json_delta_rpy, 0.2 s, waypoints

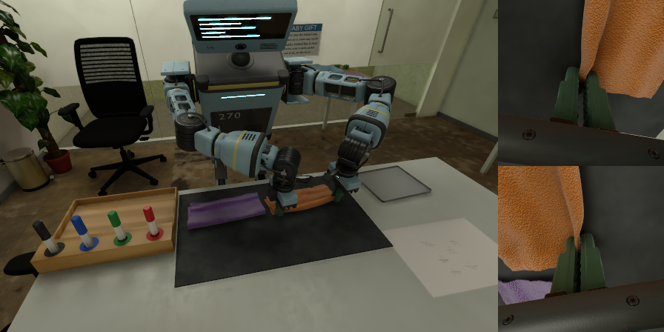R 546 52 768, -13 -2 -99, 98 12 -13, 3. L 516 267 769, -13 -1 -99, -98 -14 13, 7. Base. Camera 1128 -147 1351, -82 14 -55, 18 98 -2

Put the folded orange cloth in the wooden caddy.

{"right": {"position": {"x": -5.0, "y": -0.1, "z": -2.4}, "rotation": {"roll": -0.4, "pitch": 1.0, "yaw": 0.0}, "grip": 0.00}, "left": {"position": {"x": -7.7, "y": -0.6, "z": -4.1}, "rotation": {"roll": -0.2, "pitch": 1.6, "yaw": -0.1}, "grip": 0.04}, "base": {"forward": 0.1, "left": 0.0, "turn_left": 0.0}}
